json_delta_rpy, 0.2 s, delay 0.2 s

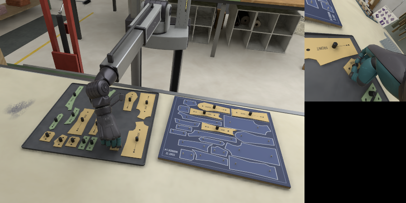R 908 -47 10, 0 0 -100, 83 56 0, 0, tips 18 35 103, 19 58 103, 7 34 83, -8 30 75, -17 32 66. Base. Camera 1451 154 685, -78 -8 -62, -14 99 4

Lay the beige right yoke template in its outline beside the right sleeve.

{"arm": {"position": {"x": -1.1, "y": 1.5, "z": 11.5}, "rotation": {"roll": 0.0, "pitch": 0.0, "yaw": -0.2}, "middle": {"middle_x": 0.1, "middle_y": -0.5, "middle_z": -2.4}, "ring": {"ring_x": 0.1, "ring_y": -0.6, "ring_z": -2.1}, "little": {"little_x": 0.5, "little_y": -0.2, "little_z": -2.1}}}
